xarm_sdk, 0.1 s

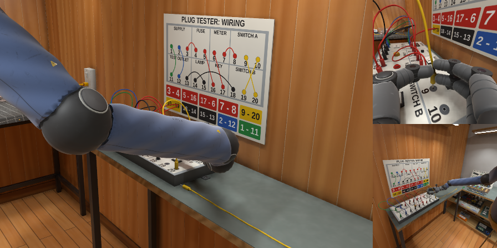R 887 -80 95, 26 95 -15, 96 -27 -2, 0, tips 0 -14 159, 15 6 160, -15 11 160. Base. Camera 244 -1148 546, 47 83 -30, 87 -49 1
arm.set_servo_cartesian([886.6, -80.2, 94.7, -170.8, -81.4, 65.5])
arm.set_gripper_position(0)
arm.move_thumb(0.0, -14.2, 159.5)
arm.move_index(15.2, 5.6, 160.0)
arm.move_middle(-15.2, 11.1, 159.9)
base.move(0.0, 0.0, 0.0)

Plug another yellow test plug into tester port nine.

arm.set_servo_cartesian([887.2, -82.0, 93.0, -177.9, -81.6, 72.5])
arm.set_gripper_position(2)
arm.move_thumb(0.0, -10.1, 157.2)
arm.move_index(15.2, 3.5, 158.6)
arm.move_middle(-15.2, 8.2, 158.7)
